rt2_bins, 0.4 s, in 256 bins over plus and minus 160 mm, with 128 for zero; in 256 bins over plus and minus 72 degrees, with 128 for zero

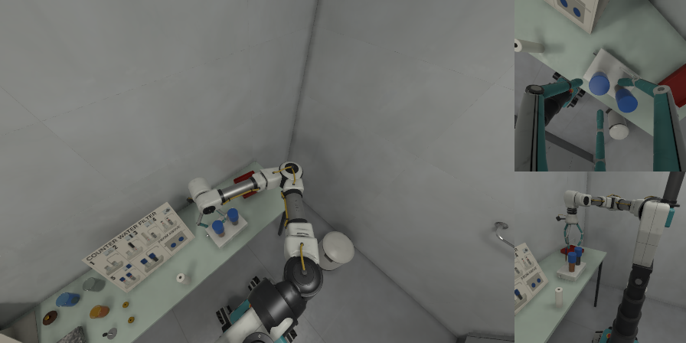R 481 -122 1041, -1 1 -100, 16 -99 -1, 79, tips 0 -46 200, 40 23 199, -40 23 199. Base. Camera 46 -66 1960, 47 -37 -80, -62 -79 0

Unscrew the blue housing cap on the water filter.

0 128 131 128 128 128 128 139 128 128 128 128 128 128 128 128 128 127 130 128
